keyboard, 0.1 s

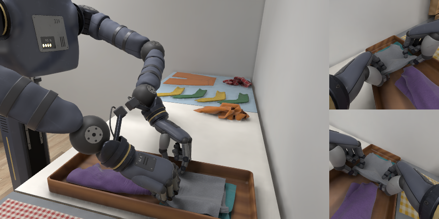R 14 365 455, 22 93 28, 96 -16 -23, 7, tips 15 31 124, 15 63 125, 7 43 72, -10 40 65, -21 40 57. L 41 366 548, 1 93 -37, -91 16 37, 7, tips 15 -31 124, 16 -63 125, 6 -43 73, -10 -41 62, -21 -40 57. Base. Camera 401, 1 34 94, 100 -4 0

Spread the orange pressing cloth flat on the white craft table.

R> a2 r4 w1 z6 thumb 0 -3 0 index 0 2 0 middle -1 0 1 L> a1 r3 z6 thumb 0 3 0 index 1 -1 0 middle -1 0 2
